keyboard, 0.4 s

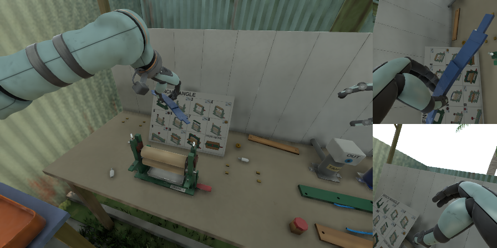R 395 165 299, -65 62 43, -4 -60 80, 62, tips 13 2 104, 17 77 106, 3 76 105. L -58 190 395, -21 92 34, -85 0 -52, 17, tips 12 -24 104, 17 -54 105, 3 -55 105. Base. Camera 578, 0 58 81, 100 -1 0

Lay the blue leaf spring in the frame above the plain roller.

R> x1 L> a10 f38 s5 q13 x15
